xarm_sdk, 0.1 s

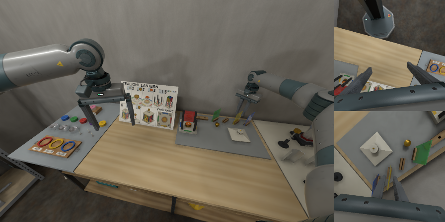R 644 -651 101, -2 -1 -100, 93 37 -3, 27. L 510 115 281, 0 0 -100, 0 100 0, 128. Base. Camera 141 -20 612, 77 -16 -62, -21 -98 0
right.set_servo_cartesian([644.4, -651.2, 101.2, -178.4, 0.2, 111.8])
right.set_gripper_position(177)
left.set_servo_cartesian([510.0, 114.7, 281.4, 179.9, -0.1, -179.9])
left.set_gripper_position(850)
base.move(0.0, 0.0, 0.0)

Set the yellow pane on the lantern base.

right.set_servo_cartesian([643.4, -651.1, 94.3, -178.5, 0.4, 111.8])
left.set_servo_cartesian([509.7, 114.8, 281.5, 179.9, -0.1, -179.9])
base.move(0.0, 0.1, 0.0)
